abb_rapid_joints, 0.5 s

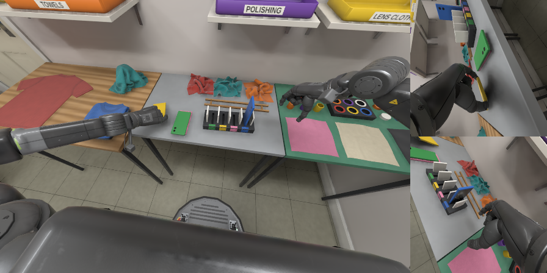R joints 78 65 -68 110 -101 62 -169, 491 -253 171, 0 0 -100, 83 55 0, 50, tips 15 2 125, 15 91 126, 7 44 74, -10 41 66, -21 39 60. L joints 68 76 -94 115 16 -17 2, 493 304 43, 70 23 -68, -32 95 -1, 43, tips 14 -7 124, 15 -86 125, 6 -45 62, -10 -42 56, -22 -41 51. Torso joints 261. Base. Head 8 54. Camera 97 10 555, 52 8 -85, 14 -99 -1
T_ROB_R: MoveAbsJ [77.6,65.3,-68.3,110.0,-100.5,62.2,-169.5], vmax, fine, tool0;
T_ROB_R: g_MoveTo 50.2;
T_ROB_R: Set_thumb [14.6,2.2,124.7];
T_ROB_R: Set_index [14.6,91.2,125.8];
T_ROB_R: Set_middle [6.7,43.5,73.6];
T_ROB_R: Set_ring [-9.6,40.5,65.9];
T_ROB_R: Set_little [-21.0,39.4,59.8];
T_ROB_L: MoveAbsJ [68.0,75.6,-94.3,114.5,15.7,-16.5,1.9], vmax, fine, tool0;
T_ROB_L: g_MoveTo 43.0;
T_ROB_L: Set_thumb [14.4,-7.2,124.3];
T_ROB_L: Set_index [14.6,-86.0,125.2];
T_ROB_L: Set_middle [6.2,-44.6,62.4];
T_ROB_L: Set_ring [-10.4,-41.9,56.2];
T_ROB_L: Set_little [-21.8,-41.4,50.9];
Set_torso [260.6];
Set_base [0.0,0.0,0.0];
Set_head [8.0,54.0];

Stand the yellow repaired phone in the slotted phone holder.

T_ROB_R: g_MoveTo 50.4;
T_ROB_R: Set_thumb [14.7,1.8,124.7];
T_ROB_R: Set_index [14.6,91.4,125.8];
T_ROB_R: Set_middle [6.7,43.6,73.7];
T_ROB_R: Set_ring [-9.6,40.6,66.0];
T_ROB_R: Set_little [-21.2,39.4,59.5];
T_ROB_L: MoveAbsJ [87.8,74.4,-103.9,116.2,55.8,-28.3,-15.0], vmax, fine, tool0;
T_ROB_L: g_MoveTo 27.5;
T_ROB_L: Set_thumb [16.5,-34.8,121.2];
T_ROB_L: Set_index [17.0,-58.5,121.4];
T_ROB_L: Set_middle [6.2,-44.6,62.3];
T_ROB_L: Set_ring [-10.5,-41.9,56.0];
T_ROB_L: Set_little [-21.4,-41.4,50.7];
